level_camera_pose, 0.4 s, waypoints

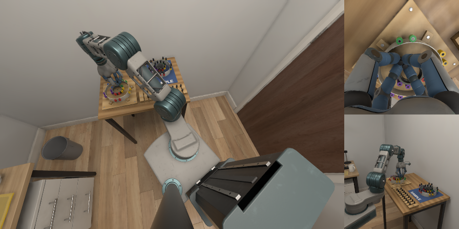R -373 590 553, 10 100 2, 23 0 -97, 17, tips 0 -18 156, 13 0 157, 0 19 156, -9 0 155. Base. Camera 650, 0 89 46, 100 0 0
R407648388510600502523500403017t500500500i500500500m500500500r500500500 B500500500

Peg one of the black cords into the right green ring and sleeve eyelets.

R407648388510600502523500403004t500506497i489500494m500492496r507500496 B501500500
